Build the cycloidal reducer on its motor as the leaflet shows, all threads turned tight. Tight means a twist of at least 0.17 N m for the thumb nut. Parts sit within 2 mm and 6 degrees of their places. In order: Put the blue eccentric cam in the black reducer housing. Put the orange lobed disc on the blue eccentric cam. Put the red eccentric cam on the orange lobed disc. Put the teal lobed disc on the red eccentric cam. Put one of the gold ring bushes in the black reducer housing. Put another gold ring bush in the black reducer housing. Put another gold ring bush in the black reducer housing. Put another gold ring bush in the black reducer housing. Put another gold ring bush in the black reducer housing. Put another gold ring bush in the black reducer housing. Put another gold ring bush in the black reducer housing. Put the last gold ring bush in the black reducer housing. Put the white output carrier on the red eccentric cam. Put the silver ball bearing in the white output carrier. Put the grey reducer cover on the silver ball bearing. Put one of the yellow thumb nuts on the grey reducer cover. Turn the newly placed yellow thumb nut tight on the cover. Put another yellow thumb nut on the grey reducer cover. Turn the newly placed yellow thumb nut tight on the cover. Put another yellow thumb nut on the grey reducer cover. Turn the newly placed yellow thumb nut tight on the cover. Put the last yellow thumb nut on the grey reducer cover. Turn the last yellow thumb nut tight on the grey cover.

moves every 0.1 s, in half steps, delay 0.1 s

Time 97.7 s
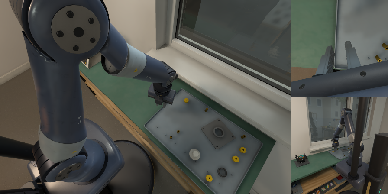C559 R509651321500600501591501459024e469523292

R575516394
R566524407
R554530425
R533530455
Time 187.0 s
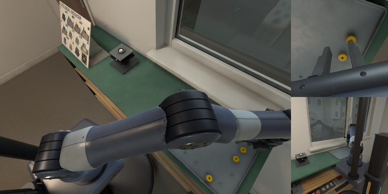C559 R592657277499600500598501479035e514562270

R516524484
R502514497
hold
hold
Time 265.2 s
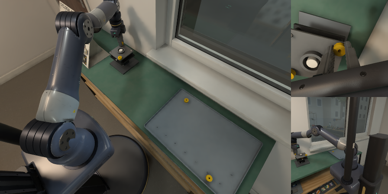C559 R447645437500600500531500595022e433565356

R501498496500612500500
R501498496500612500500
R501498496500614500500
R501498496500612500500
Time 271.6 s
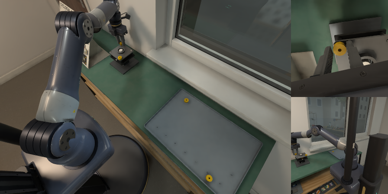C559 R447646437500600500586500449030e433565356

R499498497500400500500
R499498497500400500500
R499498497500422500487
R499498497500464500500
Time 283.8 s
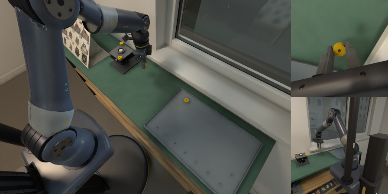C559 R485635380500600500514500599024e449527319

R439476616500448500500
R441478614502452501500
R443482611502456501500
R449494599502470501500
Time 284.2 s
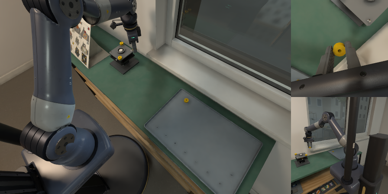C559 R471630406500600499476501597024e443535332

R457508580502484501500
R475516546502494501500
R490518518
R499516502
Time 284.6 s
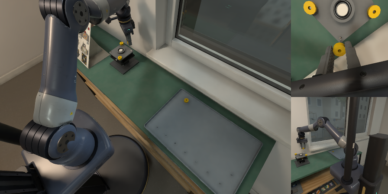C559 R464632421500600499465500594024e440546343

R501512498
hold
hold
hold
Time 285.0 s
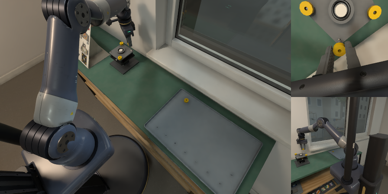C559 R464635421500600500465500594024e441547344

hold
R501498496
R500496493
R500496493
hold
R501498496
hold
R502500497
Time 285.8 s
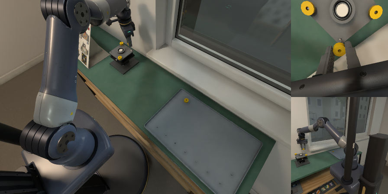C559 R464634420500600500465500594024e441546344

R501520498
R503542499
R501540498
R501524498
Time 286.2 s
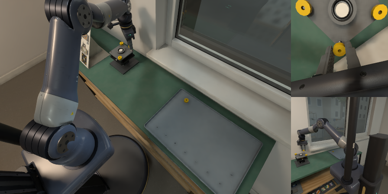C559 R464641421500600500465500594024e441548345

R499512497
R499512497
R499510497
R499506497
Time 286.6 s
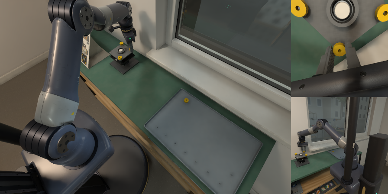C559 R464644421500600500465500594024e442550346

R499502497
hold
hold
R499502497500548500500
R499502497500596500500
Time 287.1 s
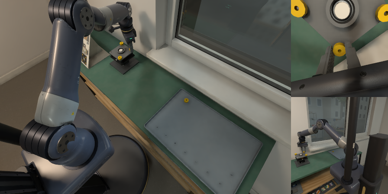C559 R464645421500600500469500595024e442551346

R499502497500616500500
R499502497500618500500
R499502497501620498500
R499502497501618498500
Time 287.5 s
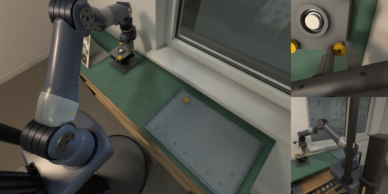C559 R464645421500600500552500585024e442551347

R499502497500616500500
R501502496500618500500
R501502496500618500500
R501502496500618500500
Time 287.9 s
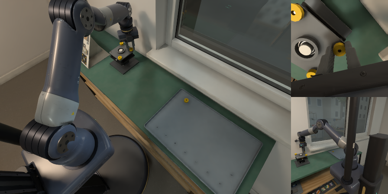C559 R465645421500600500599500515024e442551347

R501502496500618500500
R501502496500618500500
R501502496501618498500
R501502496501618498500
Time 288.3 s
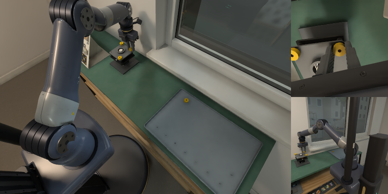C559 R465645421500600500575500433024e442551347

R501502496500620500500
R501502496500618500500
R501502496500618500500
R501502496500618500500
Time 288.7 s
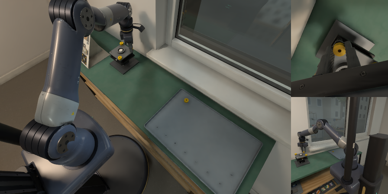C559 R465645421500600500496500400024e442551347

R499502494500618500500
R499502494500618500500
R499502494500618500500
R499502494500610500510
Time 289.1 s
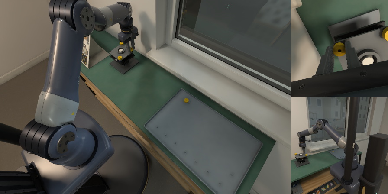C559 R465645421500600500420500440024e442551346

R499500494500566500506
R501500496500516500500
R501500496500456500500
R501500496500408500500
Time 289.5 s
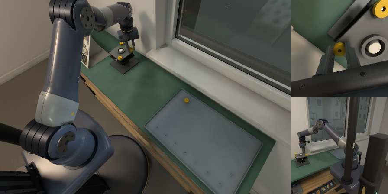C559 R465645420500600500405500470027e442551346

R501496498501386498500
R501496498500382500500
R499498497500384500500
R499498497500384500500
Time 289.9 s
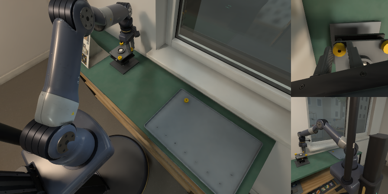C559 R465645420500600500459500409030e442551346

R501496498500384500500
R501498498500384500500
R499498497500384500500
R498498499500384500500
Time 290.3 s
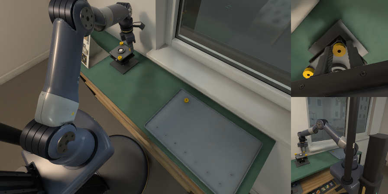C559 R465645421500600500544500410030e442551346

R498498499500384500500
R499498497500384500500
R499498497500382500500
R499498497500384500500
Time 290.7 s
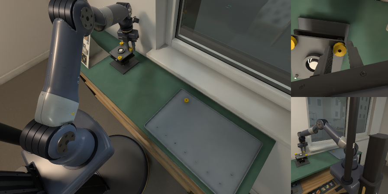C559 R465645421500600500597500476030e442551346

R499498497500384500500
R498496496500384500500
R499498494498384499500
R501498496498384499500
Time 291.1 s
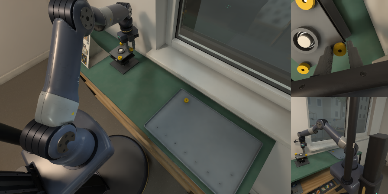C559 R464645421500600500580500560030e442551346

R499498497500384500500
R499498497500384500500
R501498496500384500500
R501498496500392500500
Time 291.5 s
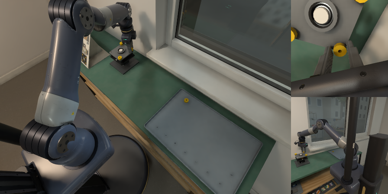C559 R464645421500600500506500600030e441551347

R501496496500432500500
R499498497500476500500
R499498497
hold
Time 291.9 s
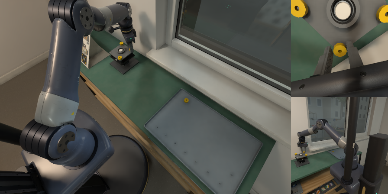C559 R464645420500600500465500594030e441550346

R499498497502510501489
R499498497502550501500
R501498498500592500500
R501498498500612500500
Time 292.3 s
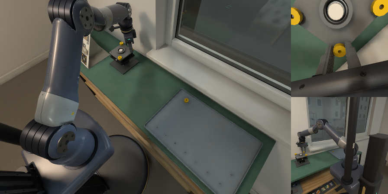C559 R464645421500600500490500599024e441550346

R502498497500616500500
R502498497500616500494
R501498496500618500500
R501498496500618500500
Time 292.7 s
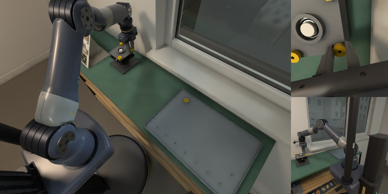C559 R464645421500600500569500572024e442551347

R501498496500618500500
R502498494500616500500
R502498494500616500500
R502498494500616500500
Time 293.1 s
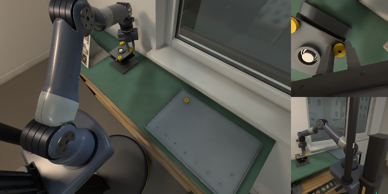C559 R465645421500600501600500492024e442551347

R500498493500616500500
R499498494500616500500
R499498494499618502500
R499498494499618502500
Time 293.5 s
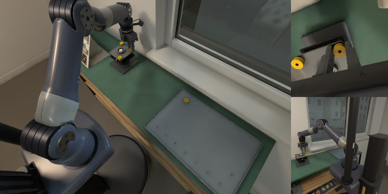C559 R465645421500600500558500418024e442551346

R499498494500616500500
R499498494500616500500
R497498493500618500500
R498498496500618500500
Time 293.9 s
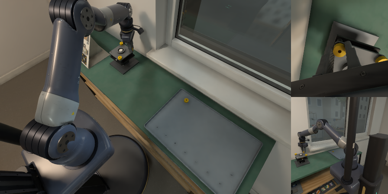C559 R465645421500600500474500403024e442551346

R498498496500618500500
R498498496502616501500
R498498496502608501510
R498498496500566500506
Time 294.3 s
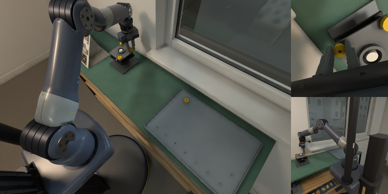C559 R465645420500600500409500458024e442551346

R499498497500514500500
R501498498500454500500
R501498498500408500500
R499496497500386500500
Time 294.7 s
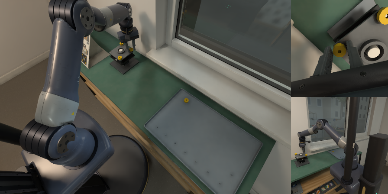C559 R465645420500600500412500453030e442551346

R499496497500384500500
R501498498500384500500
R501498498500384500500
R501498498500384500500
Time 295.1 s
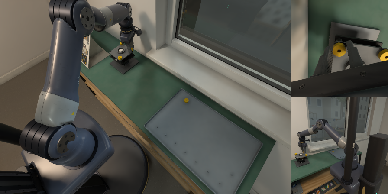C559 R465645420500600500480500402030e442551347

R499498497500384500500
R499498497500384500500
R498496499500382500500
R499498497499384502500
